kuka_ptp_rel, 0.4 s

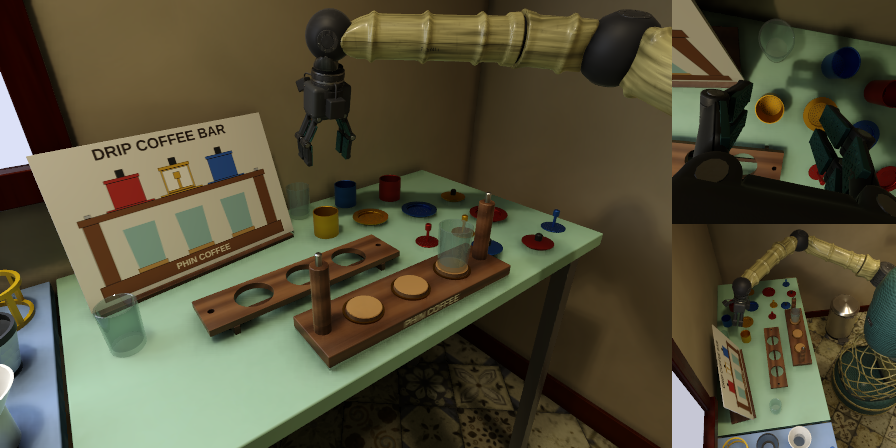R joints 107 27 82 78 95 87 -121, 911 -88 183, 21 -4 -98, -16 -99 0, 75. Torso joints 459. Camera 210 367 433, 74 -50 -45, -58 -82 -3

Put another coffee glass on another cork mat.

PTP_REL {A1 -4.51, A2 -6.30, A3 0.84, A4 -14.45, A5 -2.37, A6 -5.58, A7 -16.14}
